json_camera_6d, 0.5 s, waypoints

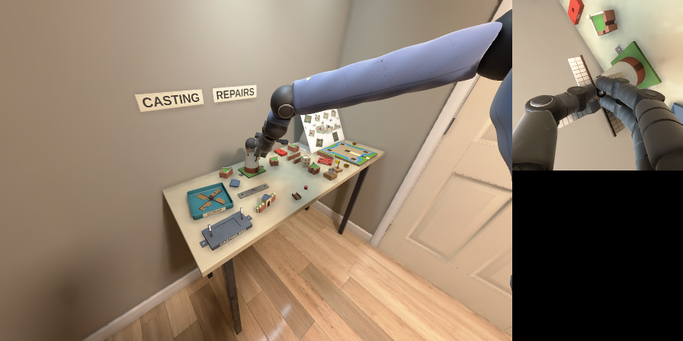R 24 -114 818, -15 11 98, -25 96 -14, 1, tips 0 -13 176, 15 6 176, -15 15 178. Base. Head -1 31. Camera 509, 0 -85 -53
{"arm": {"position": [0.024, -0.114, 0.818], "rotation": [0.957, 0.264, 0.118, -0.247, 0.958, -0.143], "gripper": 0.001, "thumb": [0.000, -0.013, 0.176], "index": [0.015, 0.006, 0.176], "middle": [-0.015, 0.015, 0.178]}, "base": [0.000, 0.000, 0.000], "head": [-0.014, 0.549]}

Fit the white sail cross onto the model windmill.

{"arm": {"position": [0.024, -0.113, 0.816], "rotation": [0.957, 0.265, 0.121, -0.247, 0.959, -0.142], "gripper": 0.000, "thumb": [0.000, -0.010, 0.174], "index": [0.015, 0.004, 0.176], "middle": [-0.015, 0.012, 0.178]}, "base": [0.000, 0.000, 0.000], "head": [-0.014, 0.549]}
